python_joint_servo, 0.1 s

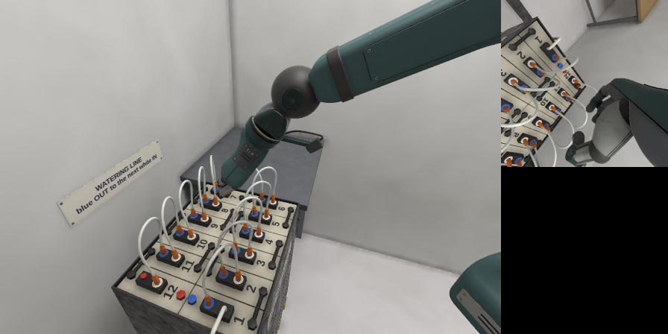R joints -63 27 92 26 -85, 379 553 1179, 73 10 -68, -52 72 -45, 24, tips 16 20 106, 16 74 108, 6 43 75. Torso joints 744. Base. Camera -50 584 1479, 83 -13 -54, -16 -99 -1
arm.servo_j([-1.098, 0.463, 1.598, 0.457, -1.486])
arm.gripper.move(0.024)
arm.move_thumb(0.016, 0.020, 0.106)
arm.move_index(0.016, 0.074, 0.108)
arm.move_middle(0.006, 0.043, 0.075)
torso.move(0.744)
base.move(0.000, 0.000, 0.000)

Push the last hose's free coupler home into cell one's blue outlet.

arm.servo_j([-1.089, 0.460, 1.581, 0.478, -1.492])
arm.move_middle(0.006, 0.044, 0.074)
